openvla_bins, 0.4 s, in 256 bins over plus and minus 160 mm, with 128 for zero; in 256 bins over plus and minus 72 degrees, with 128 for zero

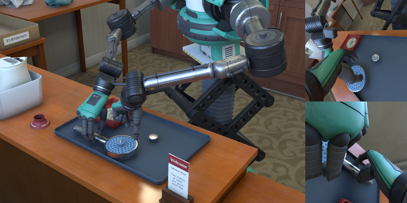R -179 108 1193, -2 89 46, -54 38 -75, 19, tips 15 29 124, 21 64 125, 10 63 124, -11 42 56, -22 42 51. L -59 85 1140, 1 88 47, 31 45 -84, 54, tips 15 -15 124, 23 -84 125, 6 -82 125, -10 -40 66, -21 -39 60. Base. Camera 680, -1 -88 -47

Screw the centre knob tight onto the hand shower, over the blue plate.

128 128 128 128 128 128 12 128 128 128 128 128 128 128 128 128 128 128 128 128 128 128 157 124 145 127 118 123 117 128 124 128 128 131 128 128 130 128 128 128 128 128 128 128 128 128 128
